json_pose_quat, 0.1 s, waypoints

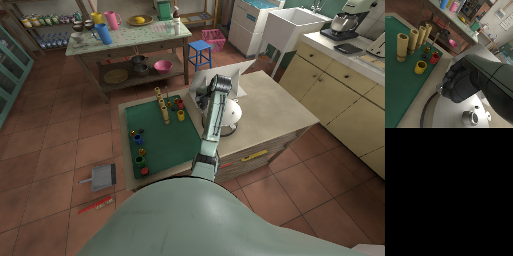R 685 -166 941, 0 0 -100, 99 17 0, 15, tips 21 37 148, 32 69 150, 7 73 150, -14 52 67. Base. Head -9 54. Camera 102 -12 1544, 58 -10 -81, -16 -99 0
{"arm": {"position": [0.685, -0.166, 0.941], "rotation": [0.001, -0.644, -0.765, 0.000], "gripper": 0.015, "thumb": [0.021, 0.037, 0.148], "index": [0.032, 0.069, 0.150], "middle": [0.007, 0.073, 0.150], "ring": [-0.014, 0.052, 0.067]}, "base": [0.000, 0.000, 0.000], "head": [-0.164, 0.942]}

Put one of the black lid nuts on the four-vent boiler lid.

{"arm": {"position": [0.685, -0.161, 0.937], "gripper": 0.000, "thumb": [0.024, 0.066, 0.137], "index": [0.028, 0.054, 0.143], "middle": [0.007, 0.060, 0.144]}, "base": [0.000, 0.000, 0.001], "head": [-0.149, 0.942]}
